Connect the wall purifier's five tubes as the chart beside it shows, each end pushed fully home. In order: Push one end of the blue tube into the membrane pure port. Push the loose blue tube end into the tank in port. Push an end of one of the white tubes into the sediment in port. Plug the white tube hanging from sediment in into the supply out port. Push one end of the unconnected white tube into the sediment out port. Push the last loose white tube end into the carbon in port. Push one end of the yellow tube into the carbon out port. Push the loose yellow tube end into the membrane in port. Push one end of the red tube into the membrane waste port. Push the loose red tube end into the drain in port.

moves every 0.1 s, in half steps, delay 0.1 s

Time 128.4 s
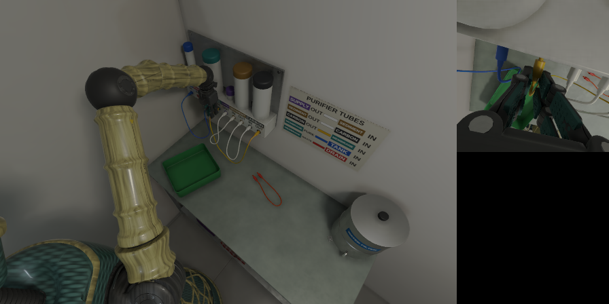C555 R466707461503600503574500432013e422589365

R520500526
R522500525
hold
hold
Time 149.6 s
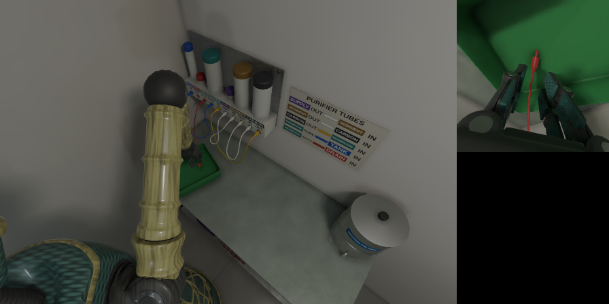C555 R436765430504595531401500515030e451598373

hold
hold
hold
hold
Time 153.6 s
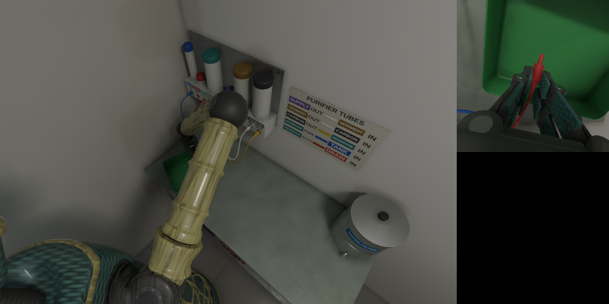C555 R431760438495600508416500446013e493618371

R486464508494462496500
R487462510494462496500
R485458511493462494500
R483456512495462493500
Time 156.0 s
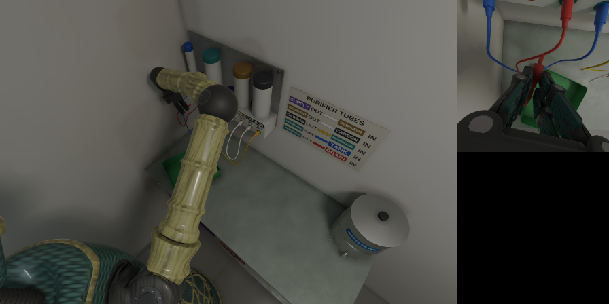C555 R428705473519597516565499424013e485613372

R524510535505474496500
R522522530504484498500
R515522520
R509514509
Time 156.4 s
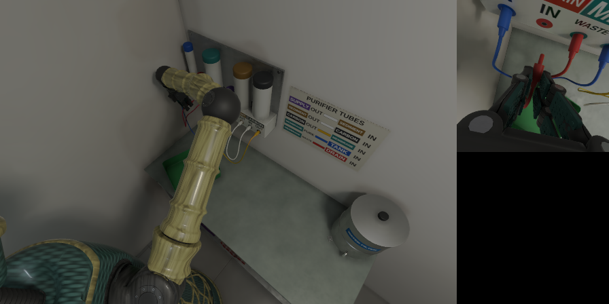C555 R432709479518596520574500433013e487617373

hold
hold
hold
hold
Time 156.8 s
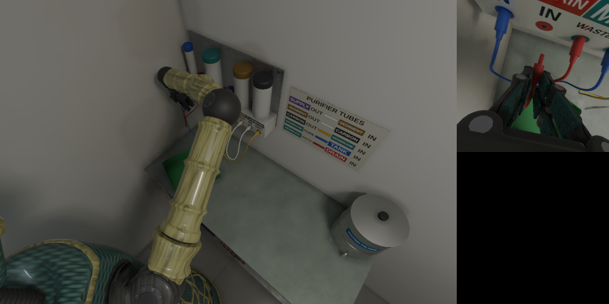C555 R433709479518596521574500433013e487617373

hold
hold
R499500498
hold
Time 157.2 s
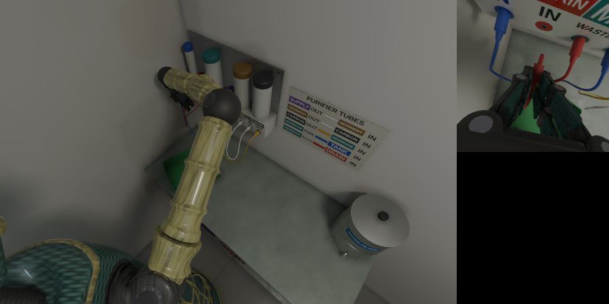C555 R433709479518596520574500433013e487617373

R500500500
hold
hold
R502496510
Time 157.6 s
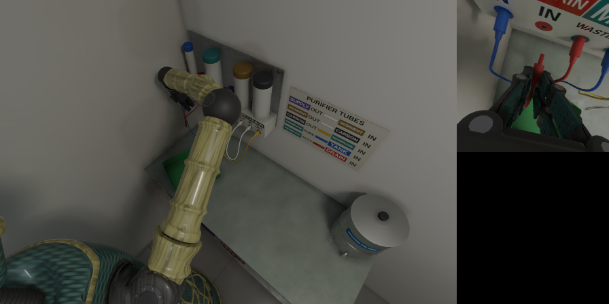C555 R433709479518596520574500433013e487617373

R507494521
R513494529
R517494534
R517496529
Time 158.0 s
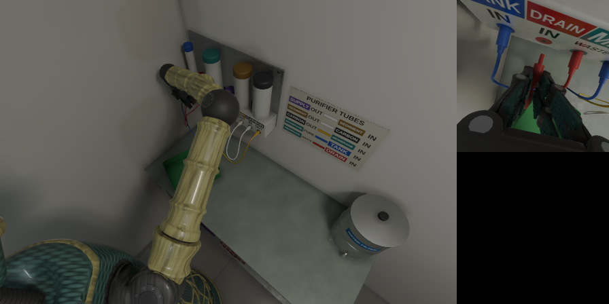C555 R436708485518596520574500433013e486620375

R517498523
R517498519
R519496518
R520498522
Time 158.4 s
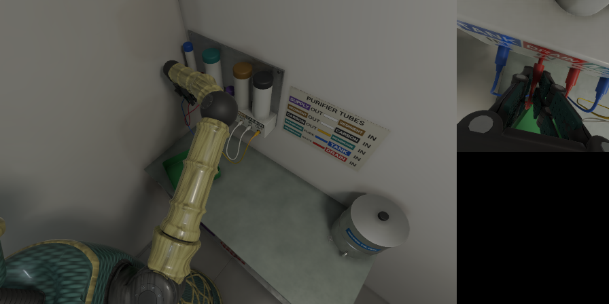C555 R439708489518597519574500433013e485622376

R520498522503500497500
R520498522
R517498519
R514498516505498498500
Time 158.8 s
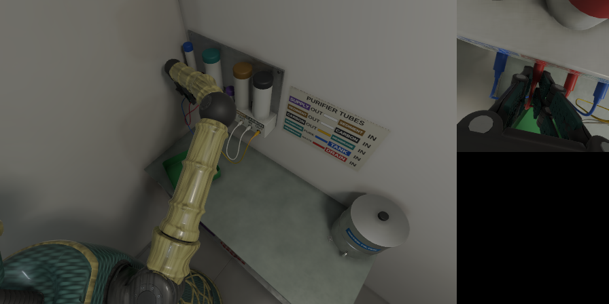C555 R440708490518597519574499432013e484623377

hold
hold
hold
R507498506e498488496
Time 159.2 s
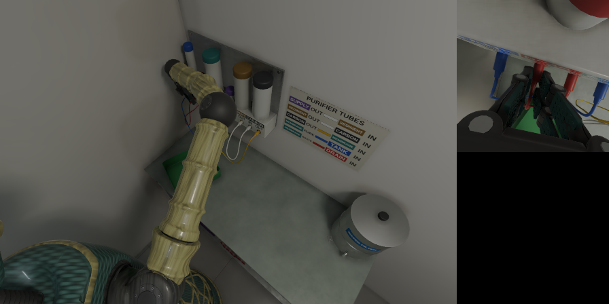C555 R440708490518596519574499433013e484623377

R500498500e499484494
R499496498
R499496498
R497496499
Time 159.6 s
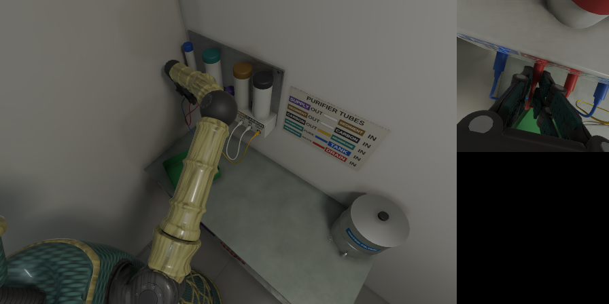C555 R440708490519596520574500433013e484621376

hold
R497496499502500499517
hold
hold
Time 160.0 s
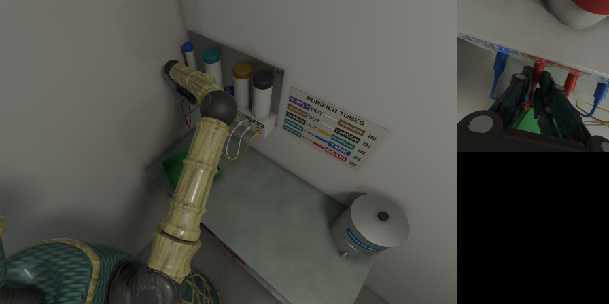C555 R439708490519596521574500433030e484621376

R497492497
R493482494
R486464484
R480448474
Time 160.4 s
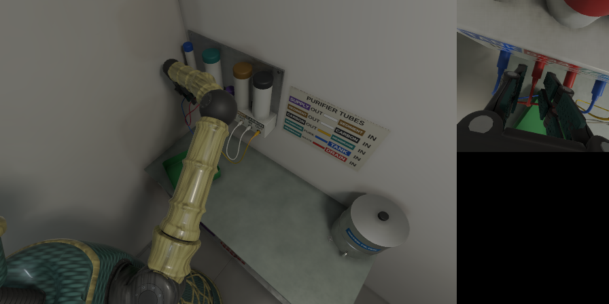C555 R438704489519596521574500433030e485619375

R468438462
R454438450
R445444444
R441452436
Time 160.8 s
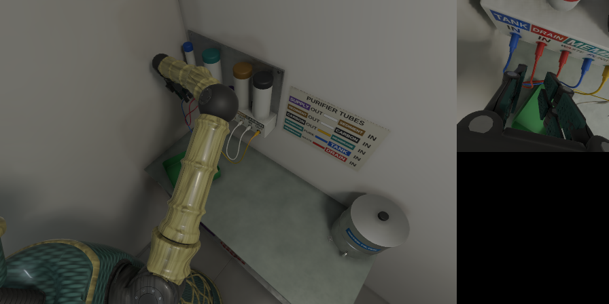C555 R429691479519596522574500433030e485609370

R440458434
R440460434
R446464443
R456472454
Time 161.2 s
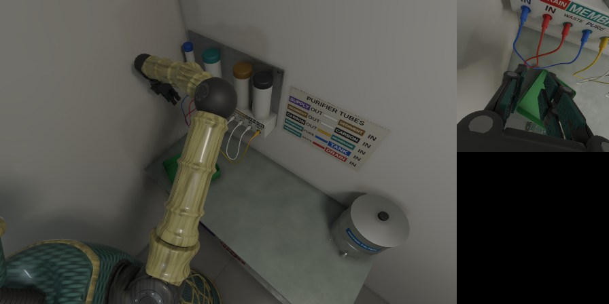C555 R417683465519596522574501433030e484600365

R468482468
R481488482
R492494492
hold
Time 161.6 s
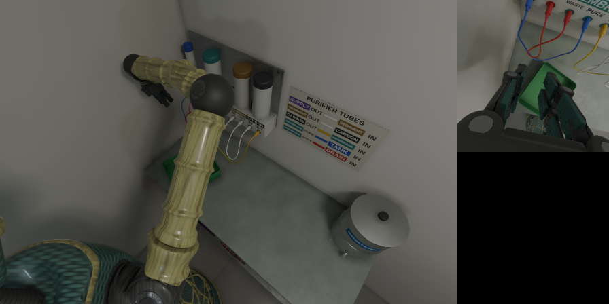C555 R412680460519596521574500433030e483598364

hold
hold
R499500498
hold
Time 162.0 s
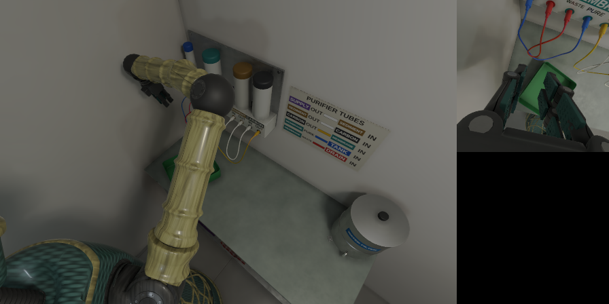C555 R412680460519596521574500433030e483598364

hold
hold
hold
hold
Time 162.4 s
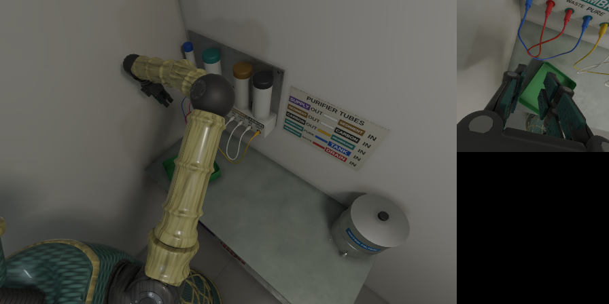C555 R412680460519596521574500433030e483598364

hold
hold
hold
hold
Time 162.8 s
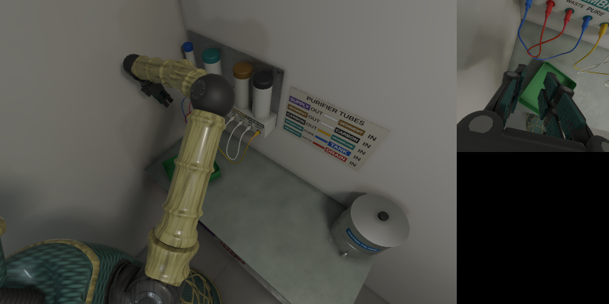C555 R412680460519596521574500433030e483598364

hold
hold
hold
hold
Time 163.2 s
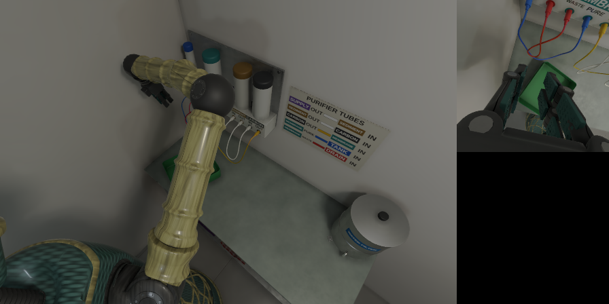C555 R412680460519596521574500433030e483598364

done
